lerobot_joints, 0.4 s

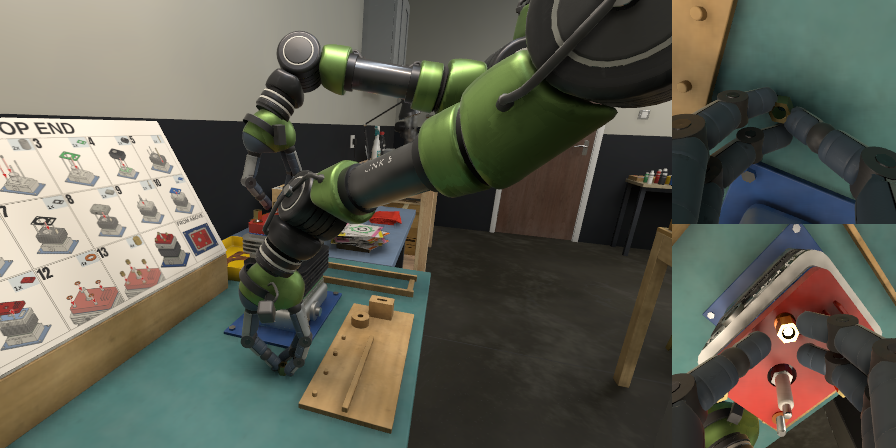R joints -14 15 84 22 -73 134, 580 -73 219, -2 -12 -99, -54 -84 11, 16, tips 0 -17 145, 12 16 147, -12 15 146. L joints -25 9 57 -35 -49 -115, 479 84 18, -13 1 -99, 92 37 -12, 0, tips 0 9 144, 12 -13 148, -12 -1 143. Torso joints 844. Base. Camera 252 468 354, 35 -90 -27, -93 -37 4
{"right_j1.pos": -14.0, "right_j2.pos": 15.0, "right_j3.pos": 84.0, "right_j4.pos": 21.6, "right_j5.pos": -72.7, "right_j6.pos": 133.8, "right_grip.pos": 13, "right_thumb_x.pos": 0.0, "right_thumb_y.pos": -17.1, "right_thumb_z.pos": 145.2, "right_index_x.pos": 11.5, "right_index_y.pos": 16.4, "right_index_z.pos": 146.6, "right_middle_x.pos": -11.5, "right_middle_y.pos": 15.4, "right_middle_z.pos": 146.5, "left_j1.pos": -24.6, "left_j2.pos": 9.3, "left_j3.pos": 56.6, "left_j4.pos": -34.7, "left_j5.pos": -48.7, "left_j6.pos": -115.4, "left_grip.pos": 0, "left_thumb_x.pos": 0.0, "left_thumb_y.pos": 8.9, "left_thumb_z.pos": 144.2, "left_index_x.pos": 11.5, "left_index_y.pos": -13.0, "left_index_z.pos": 147.7, "left_middle_x.pos": -11.5, "left_middle_y.pos": -1.0, "left_middle_z.pos": 143.3, "t1.pos": 844.0, "forward.pos": 0.0, "left.pos": 0.0, "turn_left.pos": 0.0}

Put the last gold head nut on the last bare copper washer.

{"right_j1.pos": -13.0, "right_j2.pos": 14.8, "right_j3.pos": 86.9, "right_j4.pos": 22.9, "right_j5.pos": -76.2, "right_j6.pos": 132.3, "right_grip.pos": 49, "right_thumb_x.pos": 0.0, "right_thumb_y.pos": -42.7, "right_thumb_z.pos": 145.2, "right_index_x.pos": 11.5, "right_index_y.pos": 41.3, "right_index_z.pos": 146.6, "right_middle_x.pos": -11.5, "right_middle_y.pos": 41.8, "right_middle_z.pos": 146.5, "left_j1.pos": -24.6, "left_j2.pos": 7.0, "left_j3.pos": 64.0, "left_j4.pos": -32.4, "left_j5.pos": -52.9, "left_j6.pos": -119.0, "left_grip.pos": 0, "left_thumb_x.pos": 0.0, "left_thumb_y.pos": -1.3, "left_thumb_z.pos": 139.5, "left_index_x.pos": 11.5, "left_index_y.pos": 2.2, "left_index_z.pos": 141.6, "left_middle_x.pos": -11.5, "left_middle_y.pos": 1.4, "left_middle_z.pos": 142.5, "t1.pos": 844.0, "forward.pos": 0.0, "left.pos": -0.1, "turn_left.pos": 0.0}
